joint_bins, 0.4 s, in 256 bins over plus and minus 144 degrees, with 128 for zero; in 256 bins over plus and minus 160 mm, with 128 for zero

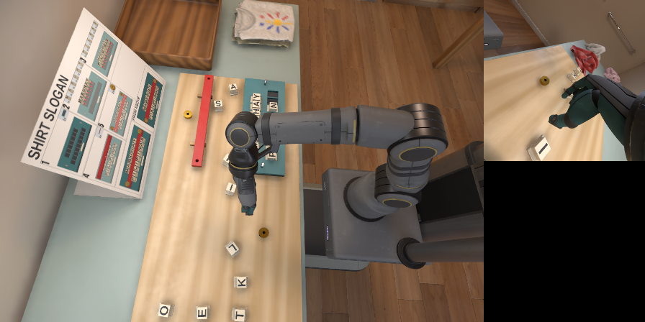R joints 10 20 8 90 34 81 -110, 455 71 94, 0 -1 -100, -14 99 -1, 26, tips 13 13 104, 13 67 106, 5 36 62. Torso joints 358. Base. Camera 500 223 739, -4 -38 -93, -100 -7 7

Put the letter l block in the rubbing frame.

119 144 133 108 120 137 124 82 128 128 128 128 128 128 128 128 128 128 128 128 128
